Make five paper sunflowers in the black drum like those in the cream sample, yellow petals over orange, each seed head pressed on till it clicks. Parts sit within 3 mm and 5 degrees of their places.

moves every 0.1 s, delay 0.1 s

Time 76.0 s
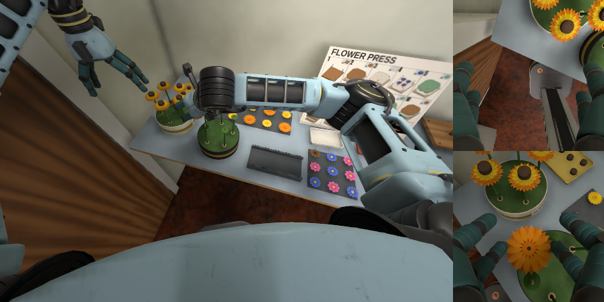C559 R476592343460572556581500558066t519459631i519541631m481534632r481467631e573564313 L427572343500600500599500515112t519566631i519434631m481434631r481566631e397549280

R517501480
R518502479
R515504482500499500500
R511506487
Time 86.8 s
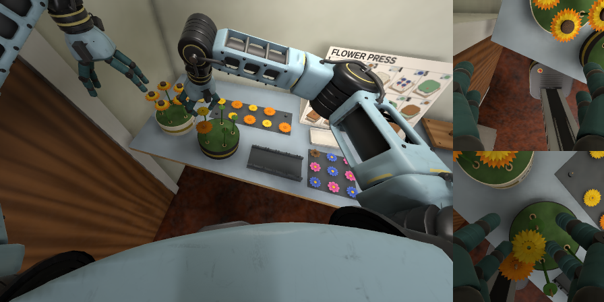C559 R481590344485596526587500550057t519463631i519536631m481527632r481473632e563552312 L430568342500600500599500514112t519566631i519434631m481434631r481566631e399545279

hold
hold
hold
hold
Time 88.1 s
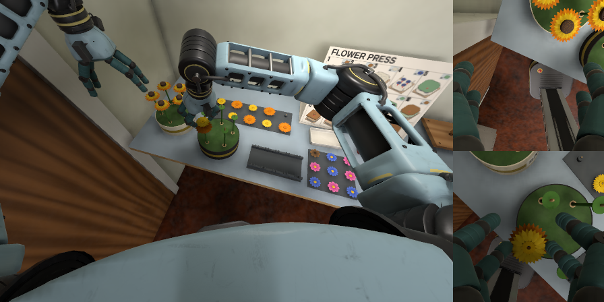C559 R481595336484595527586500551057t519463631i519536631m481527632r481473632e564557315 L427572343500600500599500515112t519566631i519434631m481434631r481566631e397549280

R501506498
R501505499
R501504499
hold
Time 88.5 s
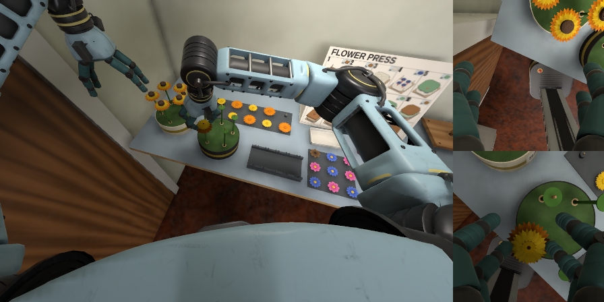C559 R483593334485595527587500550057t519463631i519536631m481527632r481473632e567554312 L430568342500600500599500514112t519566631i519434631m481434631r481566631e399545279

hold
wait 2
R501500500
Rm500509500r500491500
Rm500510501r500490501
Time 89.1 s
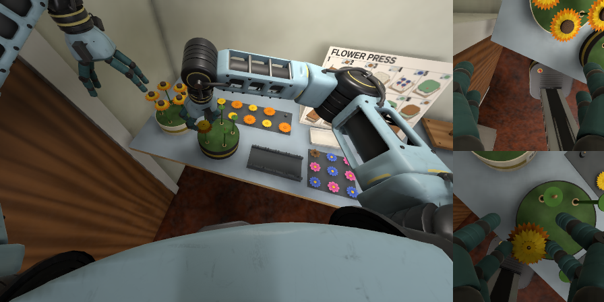C559 R483594334485595527587500550057t519463631i519536631m481527632r481473632e567555312 L430568342500600500599500514112t519566631i519434631m481434631r481566631e399545279

Rm500510501r500490501
Rm500508500r500491500
Rm500503499r500496499
Rm500501499r500499499
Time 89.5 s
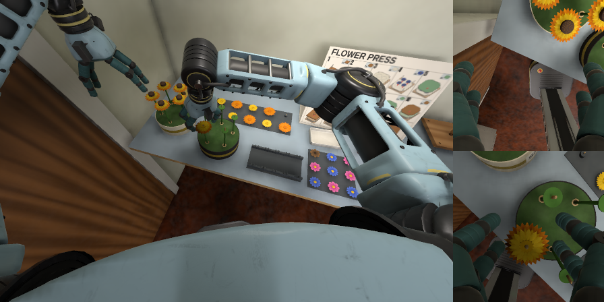C559 R483594334485595527587500550057t519463631i519536631m481538633r481462633e567555312 L430568342500600500599500514112t519566631i519434631m481434631r481566631e399545279

Rm500499499r500501499
Rm500499499
Rr500501499
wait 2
R501495499t500496500i500505500m500504500r500496500
R501490499
R505484502i500504500
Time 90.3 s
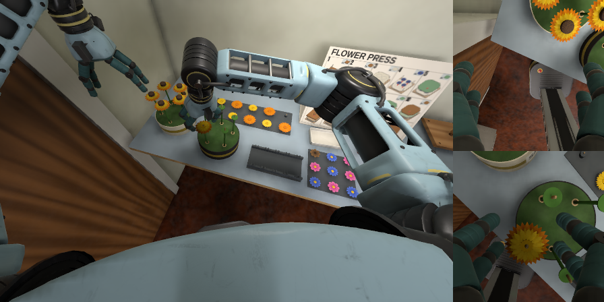C559 R484594334485595527587500550061t519461631i519538631m481538631r481462631e567554312 L430568342500600500599500514112t519566631i519434631m481434631r481566631e399545279

R510480508501499501500
R523484519503498502500
R535491530505497503500
R546498540506496504500
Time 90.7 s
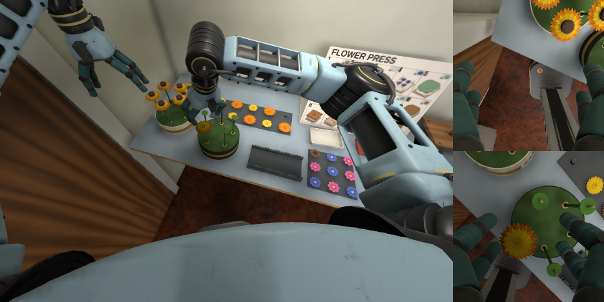C559 R487588338483595528586500551065t519459631i519541631m481541631r481459631e570552312 L430568342500600500599500514112t519566631i519434631m481434631r481566631e399545279

R553503545507496505500
R556507547507495505500
R556512546507495505500
R552523542508494505500
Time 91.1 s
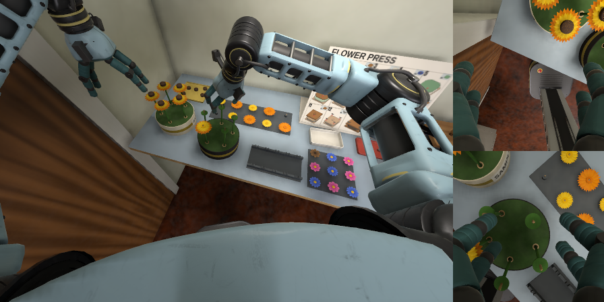C559 R500594354476591533583501556065t519459631i519541631m481541631r481459631e582558312 L427572343500600500599500515112t519566631i519434631m481434631r481566631e397549280

R547535537508494505500
R543547531508493505500
R539554527508493505500
R537558524507492505500
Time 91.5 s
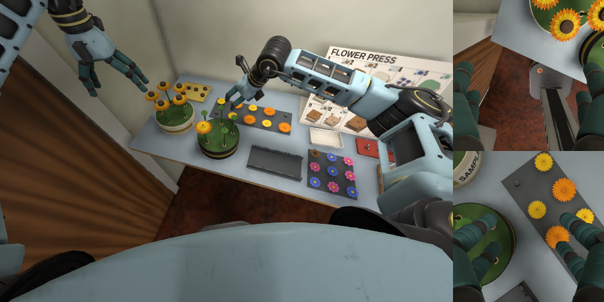C559 R515605366469587538578501562065t519459631i519541631m481541631r481459631e595563305 L427572343500600500599500515112t519566631i519434631m481434631r481566631e397549280

R534557522507493505500
R528547517506494504500
R520535512505496503500
R512520506
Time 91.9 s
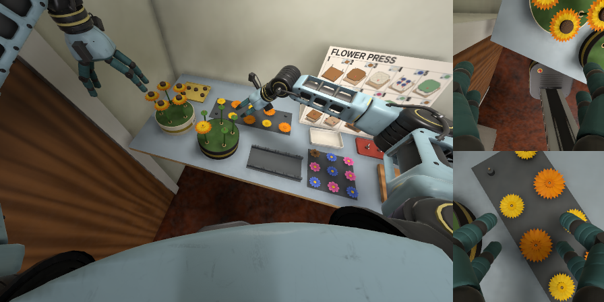C559 R525622374461583541573500568065t519459631i519541631m481541631r481459631e601570299 L427572343500600500599500515112t519566631i519434631m481434631r481566631e397549280

hold
hold
hold
hold
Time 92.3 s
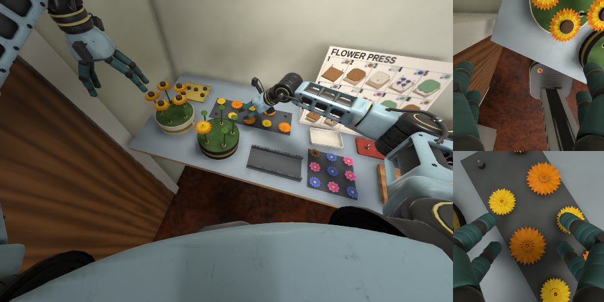C559 R527625375460581542572500569065t519459631i519541631m481541631r481459631e603572297 L427572343500600500599500515112t519566631i519434631m481434631r481566631e397549280

R499506499
R499512498
R498518498
R499520498500500501500
R499518498
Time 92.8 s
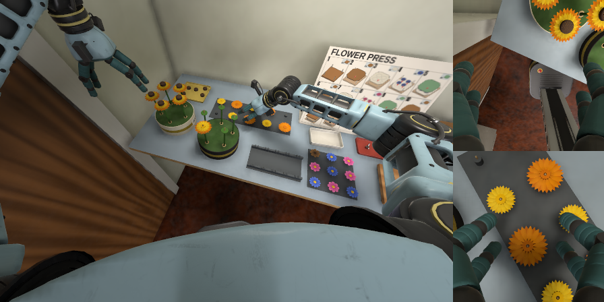C559 R527628375460581542572500569065t519459631i519541631m481541631r481459631e602573297 L427572343500600500599500515112t519566631i519434631m481434631r481566631e397549280

R500515498
R500511499e497502502
R500507499e497500503
hold
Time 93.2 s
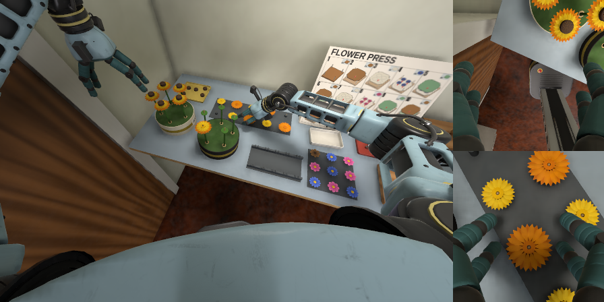C559 R527634375459581542572501569065t519459631i519541631m481541631r481459631e601575297 L427572343500600500599500515112t519566631i519434631m481434631r481566631e397549280

hold
hold
hold
Rm500490500r500510500
hold
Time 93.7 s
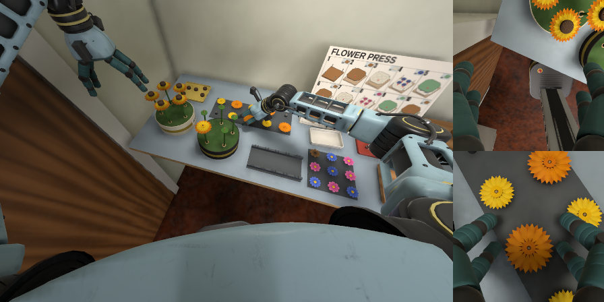C559 R527635375459581542572500569065t519459631i519541631m481541631r481459631e601574298 L427572343500600500599500515112t519566631i519434631m481434631r481566631e397549280

Rm500490500r500510500
Rm500493500r500507500
Rm500490499r500510499
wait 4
R500496499
R499491499
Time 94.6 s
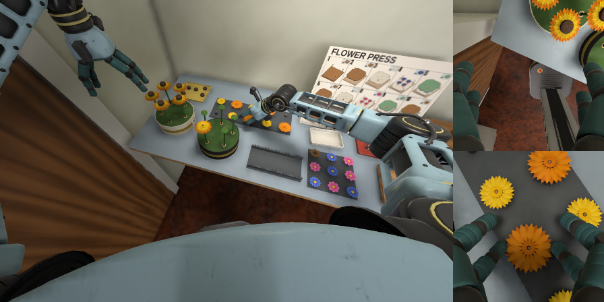C559 R527635375459581542572500569065t519459631i519541631m481534632r481467632e601574298 L427572343500600500599500515112t519566631i519434631m481434631r481566631e397549280

R498482499
R494473500500502500500
R484463502500507500500
R472454504500512499500
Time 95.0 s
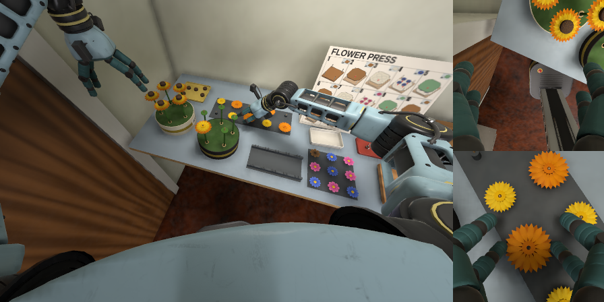C559 R526630375460581542573500569065t519459631i519541631m481534632r481467632e602573298 L427572343500600500599500515112t519566631i519434631m481434631r481566631e397549280

R461447506500517499500
R455444507500520499500
R451444505501521500500
R448446500501522500500
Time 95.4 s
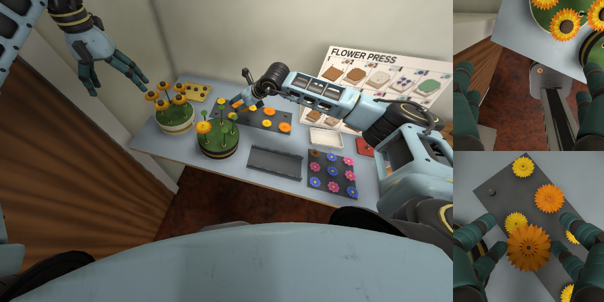C559 R516615377467582548583500556066t519459631i519541631m481534632r481467632e595569304 L427572343500600500599500515112t519566631i519434631m481434631r481566631e397549280

R445454489501522500500
R442463477501522500500
R439471467501522500500
R440476463501521500500
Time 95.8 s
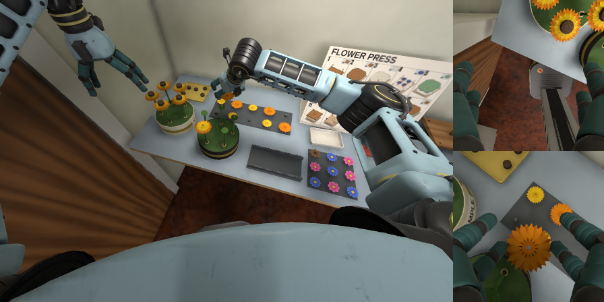C559 R499600375480581554594500535066t519459631i519541631m481534632r481467632e579564312 L427572343500600500599500515112t519566631i519434631m481434631r481566631e397549280

R449481467500518500500
R461485474500513500500
R477491483500508500500
R489495491
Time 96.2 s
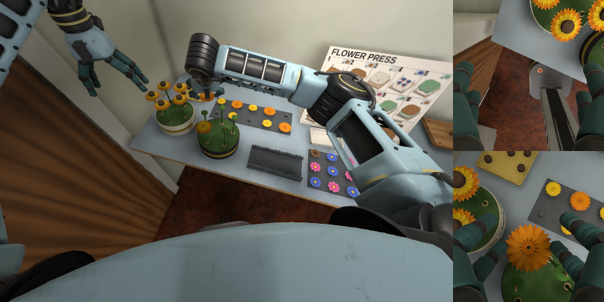C559 R485589363492581558599500514066t519459631i519541631m481533632r481467632e563557312 L430568342500600500599500514112t519566631i519434631m481434631r481566631e399544279

hold
hold
hold
hold
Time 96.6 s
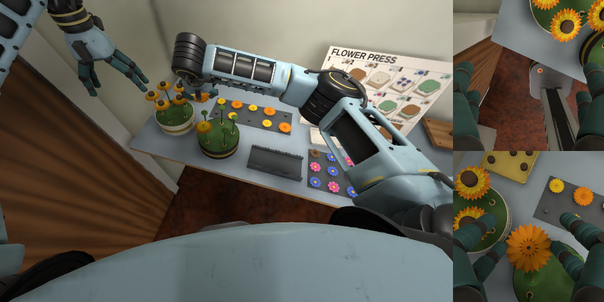C559 R482588361494581558599500510066t519459631i519541631m481533632r481467632e559556312 L430568342500600500599500514112t519566631i519434631m481434631r481566631e399544279

R503499490
R505500480
R507501472
R508502471500501500500
R506504476
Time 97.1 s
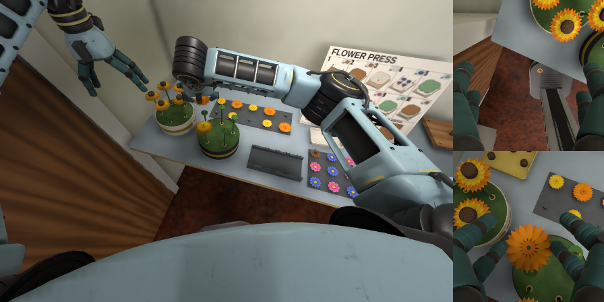C559 R483588357494581558599500511066t519459631i519541631m481533632r481467632e561556312 L430568342500600500599500514112t519566631i519434631m481434631r481566631e399544279

R505505483
R503506490
R502506495
R501507497
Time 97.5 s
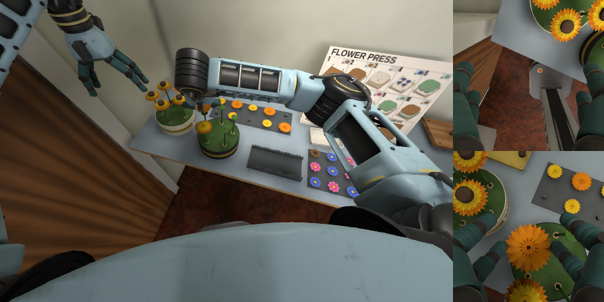C559 R484590351494581558600500510066t519459631i519541631m481533632r481467632e563558312 L430568342500600500599500514112t519566631i519434631m481434631r481566631e399544279

R501508498
R500509499
R499509500
R498508500
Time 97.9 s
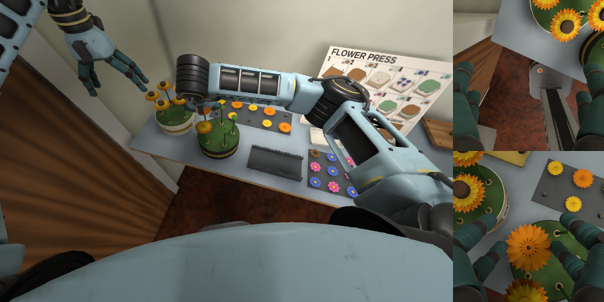C559 R484593350494581558600500510066t519459631i519541631m481533632r481467632e563559312 L430568342500600500599500514112t519566631i519434631m481434631r481566631e399544279

R498506500
R499504500
hold
hold
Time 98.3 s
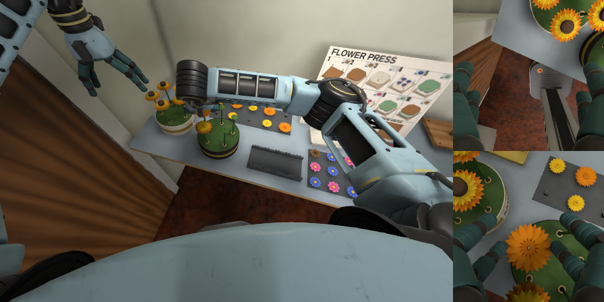C559 R483595350495581558600500510066t519459631i519541631m481533632r481467632e562560312 L430568342500600500599500514112t519566631i519434631m481434631r481566631e399544279

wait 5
R502499499
hold
hold
hold
Rm500508500r500492500
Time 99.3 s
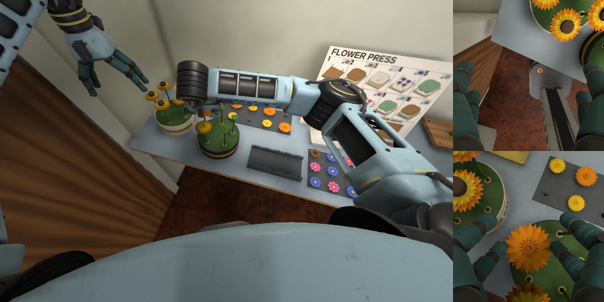C559 R484595351494581558600500510066t519459631i519541631m481533632r481467632e562560312 L430568342500600500599500514112t519566631i519434631m481434631r481566631e399544279

Rm500510500r500490500
Rm500510500r500490500
Rm500508499r500492499
Rm500502499r500498499
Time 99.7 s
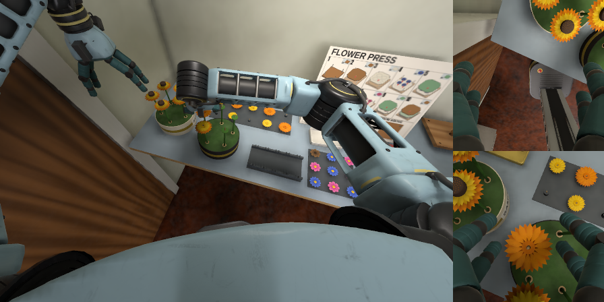C559 R484595351494581558600500510066t519459631i519541631m481542632r481458632e562560312 L430568342500600500599500514112t519566631i519434631m481434631r481566631e399544279

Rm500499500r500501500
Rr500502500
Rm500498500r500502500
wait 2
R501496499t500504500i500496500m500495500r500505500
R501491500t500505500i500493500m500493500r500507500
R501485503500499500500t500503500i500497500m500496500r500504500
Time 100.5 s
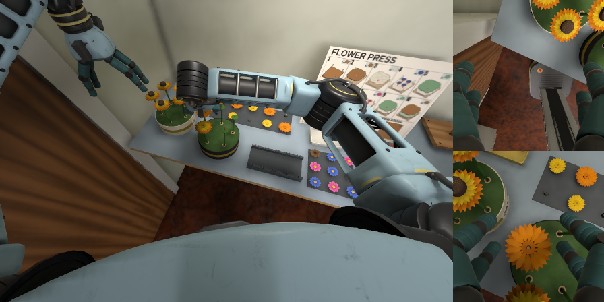C559 R484595351494581558600500510065t519460631i519541631m481541631r481459631e562560312 L430568342500600500599500514112t519566631i519434631m481434631r481566631e399544279

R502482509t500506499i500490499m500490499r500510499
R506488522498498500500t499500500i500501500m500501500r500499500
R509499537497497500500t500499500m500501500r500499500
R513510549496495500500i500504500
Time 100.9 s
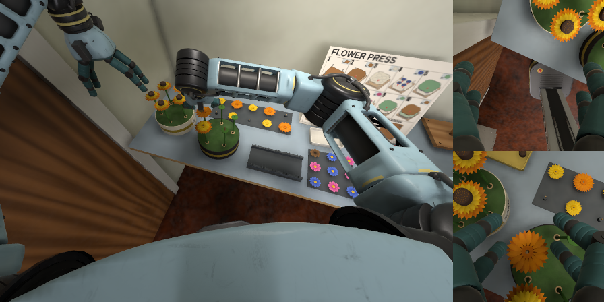C559 R484591353494582558599500511052t519465631i519533631m481533631r481467631e563558312 L430568342500600500599500514112t519566631i519434631m481434631r481566631e399544279

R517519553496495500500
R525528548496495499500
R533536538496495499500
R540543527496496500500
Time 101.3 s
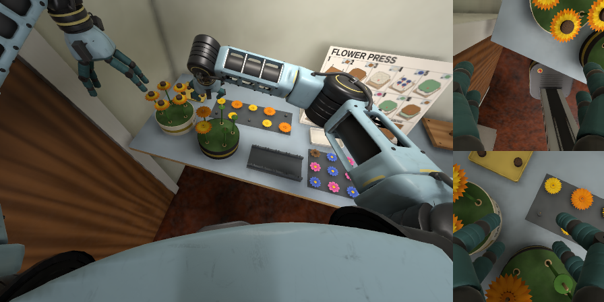C559 R488596369492585553599500516058t519463631i519537631m481536631r481463631e564558312 L430568342500600500599500514112t519566631i519434631m481434631r481566631e399544279

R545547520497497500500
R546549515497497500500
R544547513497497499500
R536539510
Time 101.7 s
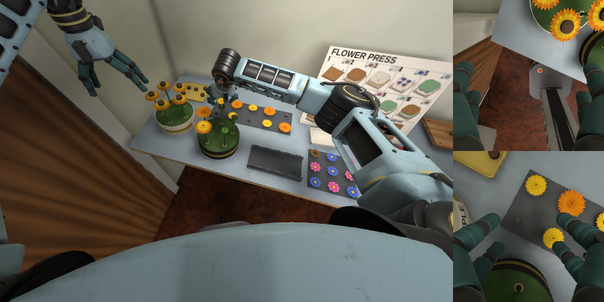C559 R501610377490587549598500520058t519463631i519537631m481536631r481463631e572564310 L430568342500600500599500514112t519566631i519434631m481434631r481566631e399544279

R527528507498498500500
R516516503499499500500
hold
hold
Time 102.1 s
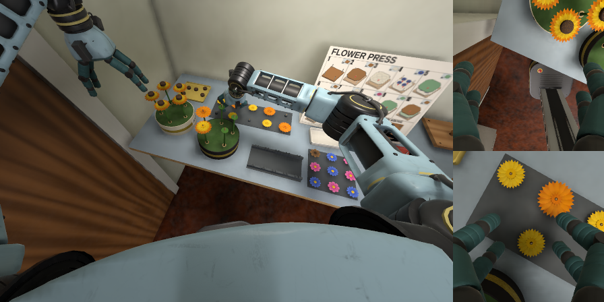C559 R508625382489588546597500523058t519463631i519537631m481536631r481463631e576571311 L427572343500600500599500515112t519566631i519434631m481434631r481566631e397549279

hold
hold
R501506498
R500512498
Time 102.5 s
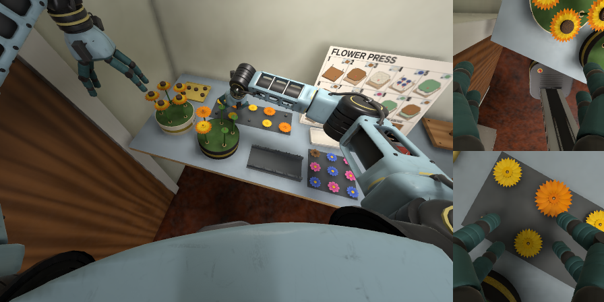C559 R508625382489588546597500523058t519463631i519537631m481536631r481463631e576572311 L427572343500600500599500515112t519566631i519434631m481434631r481566631e397549280

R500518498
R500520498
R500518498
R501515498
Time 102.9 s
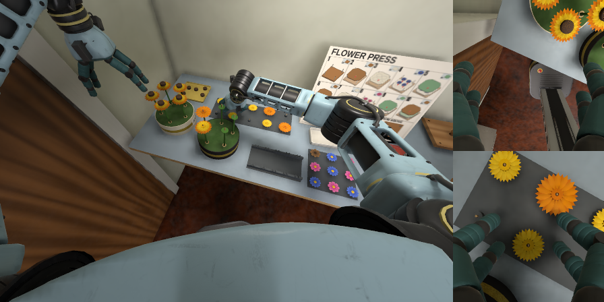C559 R508631382489588546597500523058t519463631i519537631m481536631r481463631e575574311 L427572343500600500599500515112t519566631i519434631m481434631r481566631e397549280

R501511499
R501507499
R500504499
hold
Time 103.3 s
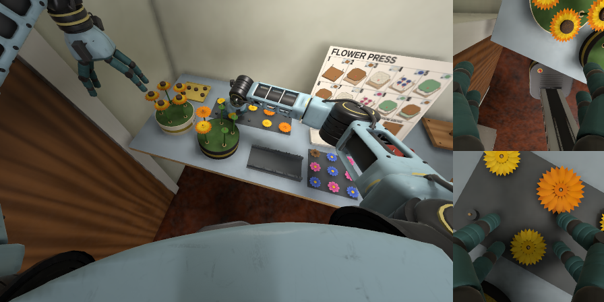C559 R508635382489588546597500523058t519463631i519537631m481536631r481463631e575575310 L427572343500600500599500515112t519566631i519434631m481434631r481566631e397549280

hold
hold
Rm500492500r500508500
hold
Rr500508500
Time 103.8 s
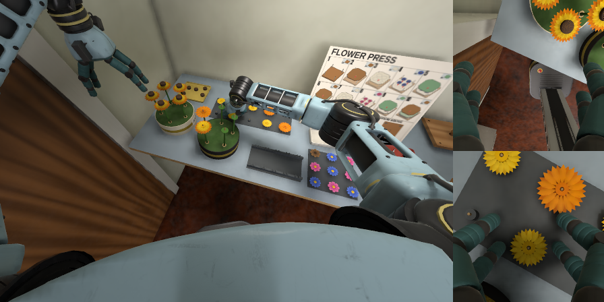C559 R508635382489588546597500523058t519463631i519537631m481534631r481466631e575576310 L427572343500600500599500515112t519566631i519434631m481434631r481566631e397549280

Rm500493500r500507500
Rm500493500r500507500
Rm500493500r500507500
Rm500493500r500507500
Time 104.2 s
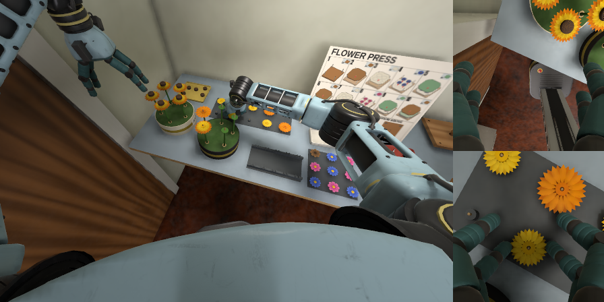C559 R508635382489588546597500523058t519463631i519537631m481528632r481472632e575576310 L427572343500600500599500515112t519566631i519434631m481434631r481566631e397549280

Rm500493499r500507499
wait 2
R501496499
R501491499
R499483499
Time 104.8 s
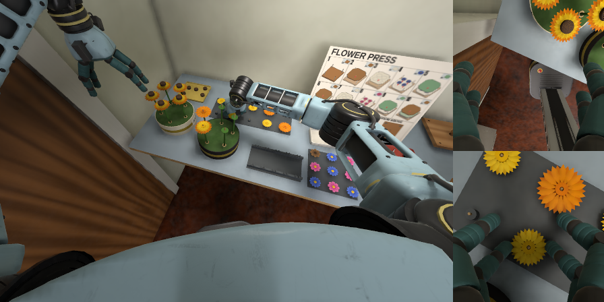C559 R508635382489588546597500523058t519463631i519537631m481528632r481472632e575575310 L427572343500600500599500515112t519566631i519434631m481434631r481566631e397549280

R496474498
R488463495
R478453492
R469445489500501500500
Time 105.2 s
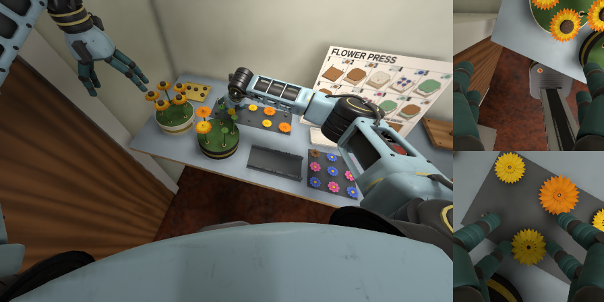C559 R506626381489588546597500523058t519463631i519537631m481528632r481472632e575573311 L427572343500600500599500515112t519566631i519434631m481434631r481566631e397549279

R463441486
R459442480500502500500
R457446474
R456452466
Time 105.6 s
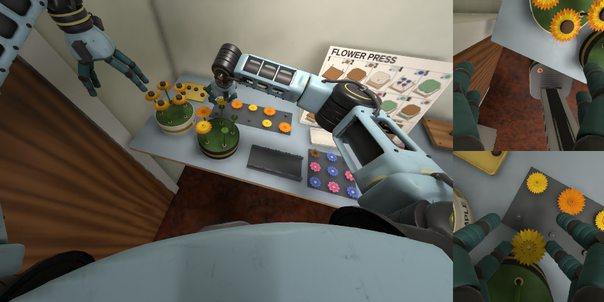C559 R495608376490588546598500522058t519463631i519537631m481528632r481472632e569566314 L427572343500600500599500515112t519566631i519434631m481434631r481566631e397549280

R457458460500501500500
R464467463500501500500
R473476470
R484486482500501500500
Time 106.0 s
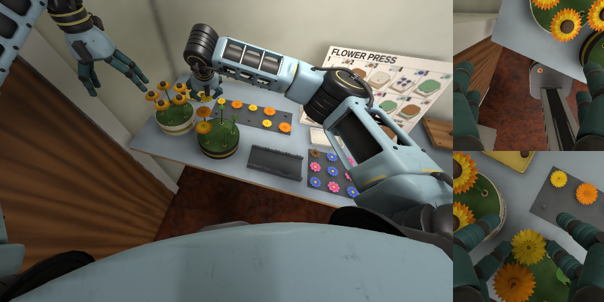C559 R484591363491588547598500519058t519463631i519537631m481528632r481472632e562556312 L430568342500600500599500514112t519566631i519434631m481434631r481566631e399544279

hold
R498497496
hold
hold
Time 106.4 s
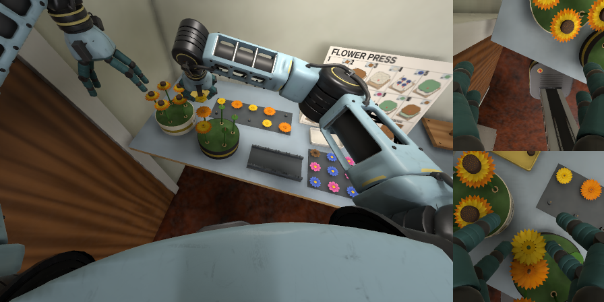C559 R481589360491588547598500519058t519463631i519537631m481528632r481472632e558554312 L430568342500600500599500514112t519566631i519434631m481434631r481566631e399544279

hold
R503499491499500500500
R505500483
R506501477
R506502475
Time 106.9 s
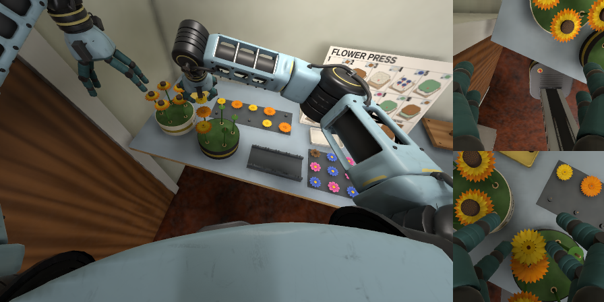C559 R482589357491588546598500519058t519463631i519537631m481528632r481472632e559554312 L430568342500600500599500514112t519566631i519434631m481434631r481566631e399544279

R505503479
R504505485
R503506492
R502507496
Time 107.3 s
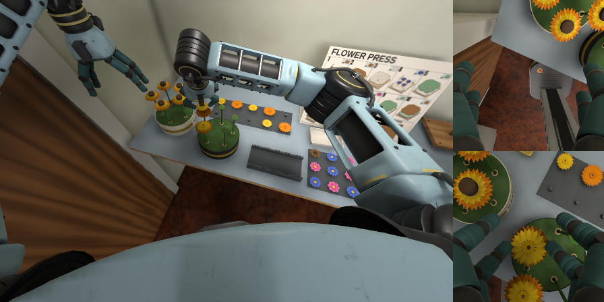C559 R480594353490588546598500520058t519463631i519537631m481528632r481472632e560559315 L427572343500600500599500515112t519566631i519434631m481434631r481566631e397549280

R501507498
R501506498
R501505498
R501504499
